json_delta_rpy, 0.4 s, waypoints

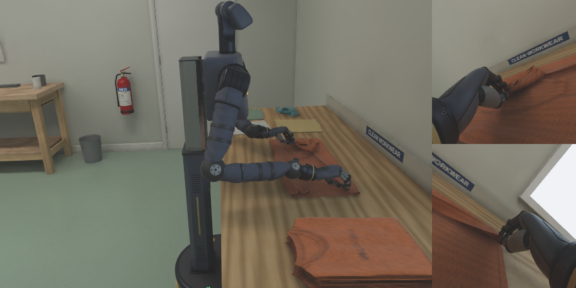R 488 -283 835, 64 1 -77, 77 0 64, 0, tips 16 44 122, 21 58 125, 4 56 124, -12 53 122, -28 55 109. L 372 213 841, 65 2 -76, -72 -31 -63, 0, tips 15 -44 122, 22 -57 125, 4 -52 124, -12 -51 122, -28 -53 109. Base. Camera 34 -1550 1490, -3 94 -34, 100 2 -4

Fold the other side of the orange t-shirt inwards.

{"right": {"position": {"x": -2.9, "y": 0.1, "z": -1.8}, "thumb": {"thumb_x": 1.0, "thumb_y": 6.3, "thumb_z": -3.0}, "index": {"index_x": -0.3, "index_y": -7.0, "index_z": -2.4}, "middle": {"middle_x": 0.1, "middle_y": -1.6, "middle_z": -0.8}, "little": {"little_x": 0.1, "little_y": 0.0, "little_z": 0.0}}, "left": {"position": {"x": -11.0, "y": 0.0, "z": -2.6}, "thumb": {"thumb_x": 1.8, "thumb_y": -7.2, "thumb_z": -2.8}, "index": {"index_x": -0.8, "index_y": 7.5, "index_z": -2.7}, "middle": {"middle_x": 0.1, "middle_y": -0.2, "middle_z": 0.2}, "ring": {"ring_x": 0.0, "ring_y": -0.7, "ring_z": 0.0}, "little": {"little_x": 0.2, "little_y": -0.3, "little_z": 0.0}}}
